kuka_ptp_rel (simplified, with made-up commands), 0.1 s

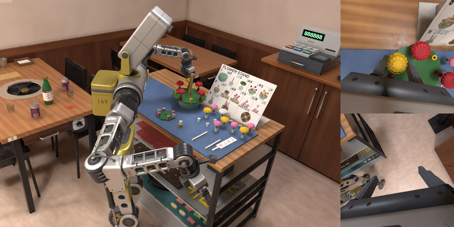R joints -36 72 54 105 91 -87 153, 363 -486 219, 37 21 -91, 49 -87 0, 110. L joints 77 97 -85 86 85 -67 25, 365 624 152, 24 16 -96, 55 -84 0, 49. Torso joints 481. Base. Camera 221 -1285 1000, 1 86 -51, 100 3 7

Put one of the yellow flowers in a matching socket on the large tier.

L: PTP_REL {A1 -0.33, A2 -0.02, A3 -0.36, A4 -0.03, A5 0.05, A6 0.68, A7 0.06}
L: GRIP(38.9)
